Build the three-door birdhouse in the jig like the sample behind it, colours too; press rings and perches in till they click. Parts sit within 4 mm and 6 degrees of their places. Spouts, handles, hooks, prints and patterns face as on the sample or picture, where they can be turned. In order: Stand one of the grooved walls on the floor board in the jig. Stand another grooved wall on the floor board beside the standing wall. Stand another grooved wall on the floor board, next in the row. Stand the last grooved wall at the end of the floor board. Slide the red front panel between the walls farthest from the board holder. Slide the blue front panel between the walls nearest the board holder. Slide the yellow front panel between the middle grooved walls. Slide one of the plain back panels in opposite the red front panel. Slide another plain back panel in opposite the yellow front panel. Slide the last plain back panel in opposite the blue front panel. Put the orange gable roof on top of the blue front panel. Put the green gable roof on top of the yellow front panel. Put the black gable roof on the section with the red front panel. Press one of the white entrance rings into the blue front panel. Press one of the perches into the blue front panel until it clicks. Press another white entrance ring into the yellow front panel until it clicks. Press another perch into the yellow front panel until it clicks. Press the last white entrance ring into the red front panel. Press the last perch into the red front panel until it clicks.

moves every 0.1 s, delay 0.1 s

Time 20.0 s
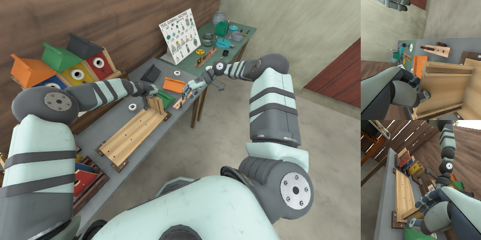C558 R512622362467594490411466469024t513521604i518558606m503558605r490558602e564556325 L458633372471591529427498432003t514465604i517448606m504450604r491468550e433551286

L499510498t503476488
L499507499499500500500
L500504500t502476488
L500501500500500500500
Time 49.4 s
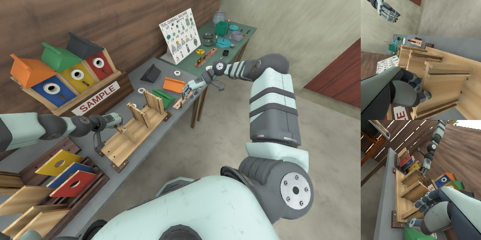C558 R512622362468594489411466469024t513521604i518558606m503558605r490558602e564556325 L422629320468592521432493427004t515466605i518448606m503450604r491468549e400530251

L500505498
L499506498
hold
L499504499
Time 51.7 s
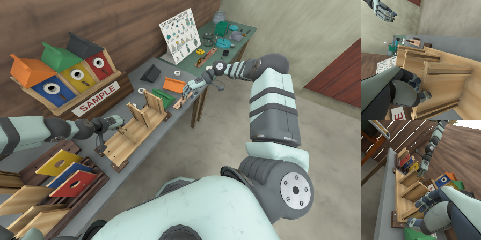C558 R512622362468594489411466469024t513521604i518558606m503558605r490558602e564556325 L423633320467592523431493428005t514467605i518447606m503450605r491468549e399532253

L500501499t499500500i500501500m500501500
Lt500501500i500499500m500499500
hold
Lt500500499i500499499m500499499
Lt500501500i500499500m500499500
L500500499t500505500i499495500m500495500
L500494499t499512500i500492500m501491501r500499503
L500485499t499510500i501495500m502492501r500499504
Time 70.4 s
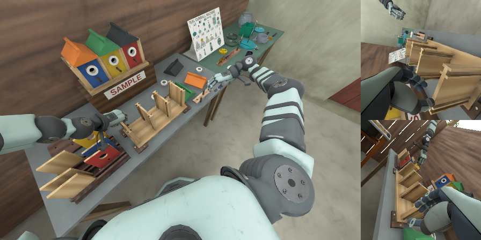C558 R546621374466594494408466480024t513521604i518558606m503558605r490558602e585572318 L429622321470590533429502430024t513479605i520443605m505442606r491466555e400527248

R500485499e500484500 L500485499e499485500
R500488499e499487500 L500488499e500488501
R500494499 L500495499
hold
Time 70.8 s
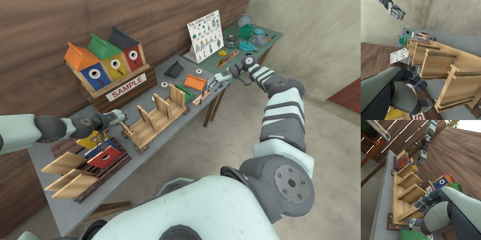C558 R546621374466594494408466480024t513521604i518558606m503558605r490558602e585572319 L429622321470590533429502430024t513479605i520443605m505442606r491466555e400527249

hold
hold
hold
B500497500
B502488501
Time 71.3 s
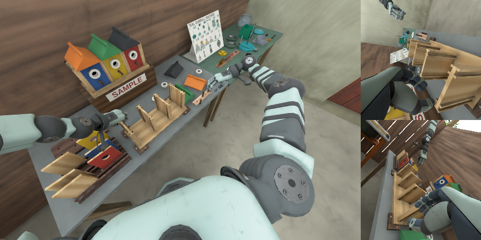C558 R547621374466594494408466480024t513521604i518558606m503558605r490558602e586572319 L429622321470590533429502430024t513479605i520443605m505442606r491466555e400527248

B503476503
B505463505
B506454505
B507447506
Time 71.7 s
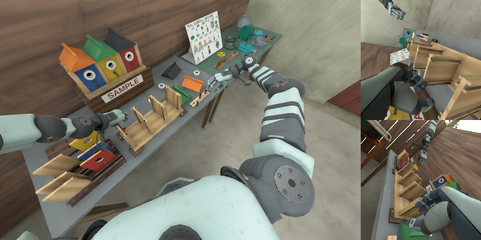C558 R547621374466594494408466480024t513521604i518558606m503558605r490558602e586572319 L429622321470590533429502430024t513479605i520443605m505442606r491466555e400527249

R501501499 B507443506
B508441507
B508442506
B507447506
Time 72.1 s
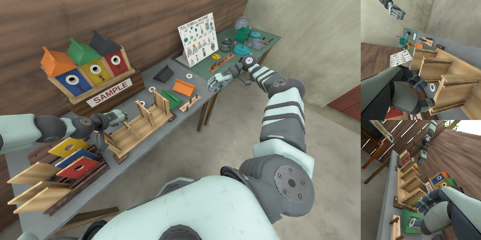C558 R546621374466594494408466480024t513521604i518558606m503558605r490558602e585572318 L429622321470590533429502430024t513479605i520443605m505442606r491466555e400527248

B506453505
B505462505
B503472503
B502485502
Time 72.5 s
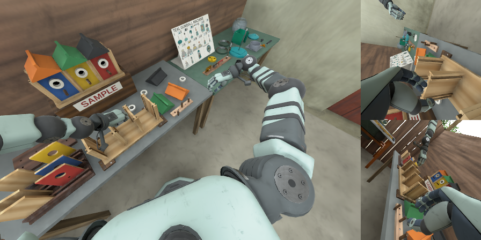C559 R546621374466594494408466480024t513521604i518558606m503558605r490558602e584572318 L429622321469589533429501430024t513479605i520443605m505442606r491466555e399527248

hold
hold
hold
hold
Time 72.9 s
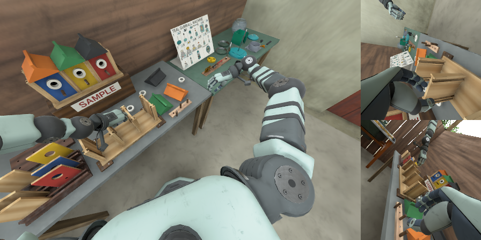C558 R546620374466594494408466480024t513521604i518558606m503558605r490558602e586572319 L429622321470590533429502430024t513479605i520443605m505442606r491466555e401527248

hold
hold
hold
hold
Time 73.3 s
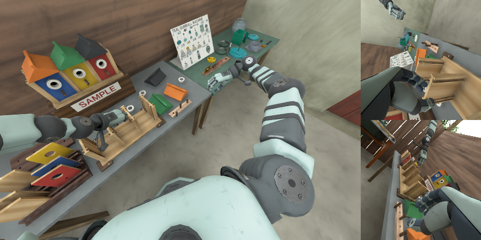C558 R546621374466594494408466480024t513521604i518558606m503558605r490558602e585572318 L429622321470590533429502430024t513479605i520443605m505442606r491466555e400527248

R491501494 L495500501502498498500t500502500i500498500m500498500
R483503489 L490500503504496495500
R474504483 L485499505505495492500
R469504479500501500500e482464505 L481499506506494491500
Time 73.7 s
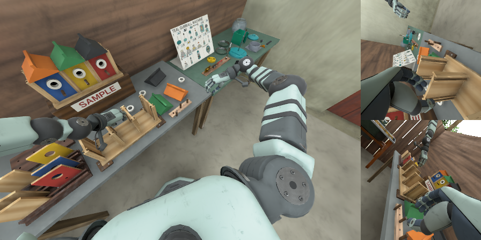C558 R540622370466594494408466480024t513521604i518558606m503558605r490558602e582567319 L426622323474590535433509427028t513481605i520441605m505440606r491466555e396530246

R465503476e477456503 L478499507507493490500
R460505473500502500500 L475499509509492488500
R456507471500503500500 L473499509510490487500
R454507470 L471500507510490486500
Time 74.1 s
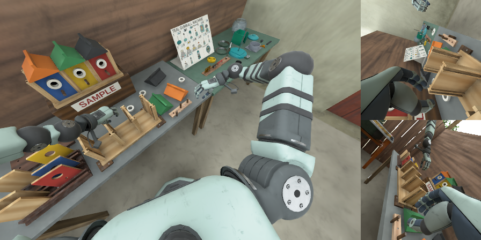C558 R523623360466594495408465483024t513521604i518558606m503558605r490558602e570549321 L416621327484589544445529422028t513481605i520441605m505440606r491466555e387539239

R456507471500502500500 L471500502509490486500
R459506472 L471500495508489485500
R466505476 L471500488506488485500
R475504483 L470501481505488485500
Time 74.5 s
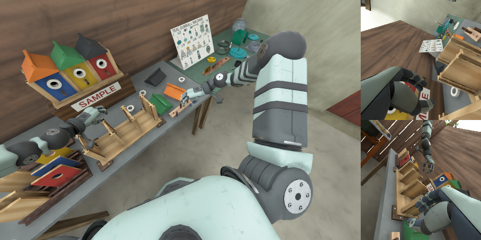C558 R506626349466594496407466484024t513521604i518558606m503558605r490558602e558540320 L405621326496585552466547419028t513481605i520441605m505440606r491466555e380549229

R485503490500501500500 L469502474504488485500
R494501495 L469503466503488485500
L472503463501489486500
R500500499 L479504466500491488500e502513459
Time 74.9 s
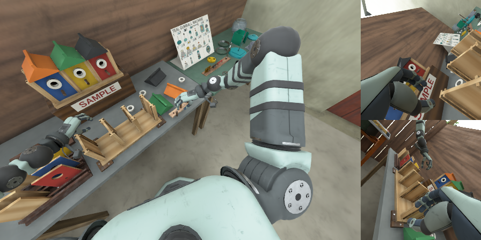C558 R502626347466594496407466485024t513521604i518558606m503558605r490558602e555539320 L392621314505583555492556417028t513481605i520441605m505440606r491466555e377560208

L483504470499492490500e505490481
L481504469498491490500e507470497
L476505464497489488500e509462506
L473505459496488486500e511461512
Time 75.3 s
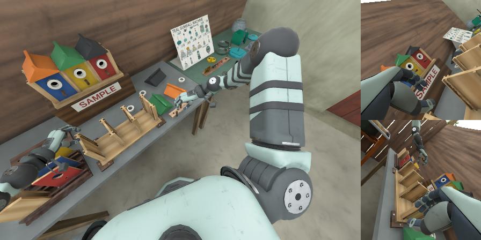C558 R502627347466594496407466485024t513521604i518558606m503558605r490558602e555540320 L384623300511583555512553416028t513481605i520441605m505440606r491466555e379551204

L474505460494488486500e511466514
L476505463493488487500e510473516
L477505467492487487500e510476519
L479505470490488488500e510478523
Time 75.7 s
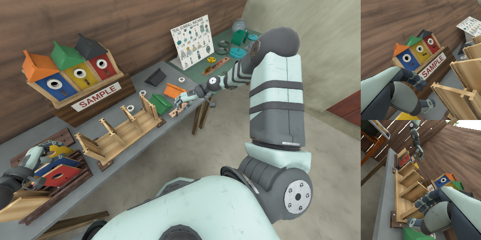C558 R502627347466594496407466485024t513521604i518558606m503558605r490558602e555540320 L373625285519585549537540416028t513481605i520441605m505440606r491466555e384538211

L481504473489489488500e510481526
L482504475489489488500e510484529
R501501499 L482505476489489488500e508489523
L482505477489489489500
